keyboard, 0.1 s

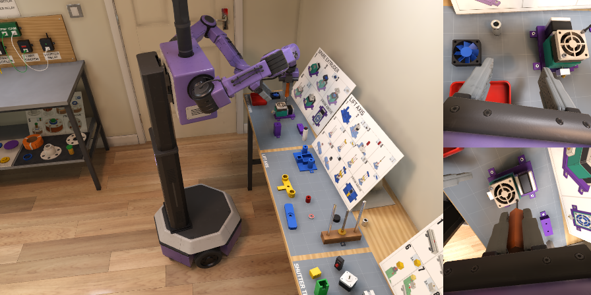R 287 964 1572, 0 100 0, 100 0 -6, 20. L 207 1048 1682, 68 73 -7, -11 0 -99, 70. Base. Camera 1119, -3 64 77, 100 5 0

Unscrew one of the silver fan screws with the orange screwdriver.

R> r3 e7 x20
